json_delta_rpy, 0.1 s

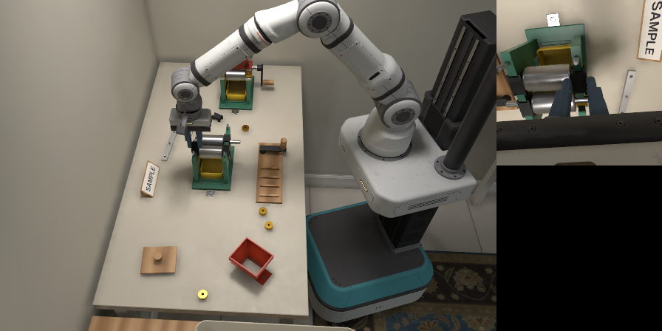R 629 -118 142, -1 0 -100, 95 -32 -1, 19. Base. Camera 711 799 1142, -16 -61 -77, -96 26 -1

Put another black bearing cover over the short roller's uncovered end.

{"arm": {"position": {"x": -0.7, "y": 0.6, "z": -1.9}, "grip": 0.10}}
